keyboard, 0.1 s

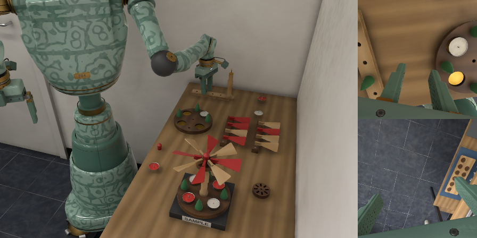R -473 532 726, 0 100 0, 97 0 22, 110. L 125 731 1236, 5 100 -7, -63 -2 -78, 36. Base. Camera 1631, 0 59 81, 100 0 0

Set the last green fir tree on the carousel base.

L> d1 f1 w26 q1 j1
